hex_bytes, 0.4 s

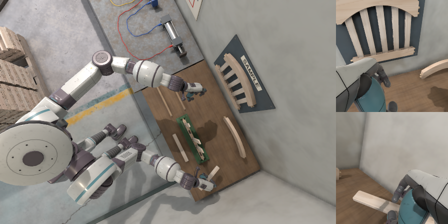R 304 1315 -412, 36 93 8, 75 -23 -62, 11, tips 24 35 134, 26 77 136, 9 55 79. L 198 1207 174, 19 89 -40, -90 0 -44, 24, tips 24 -28 133, 25 -89 135, 9 -55 93. Base. Camera 1407, 0 100 6, 100 0 0

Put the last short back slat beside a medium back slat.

8B57D769D72180844FFFF800800800800800800800800800800800800800800800CCD800800800800800800800800800800800800
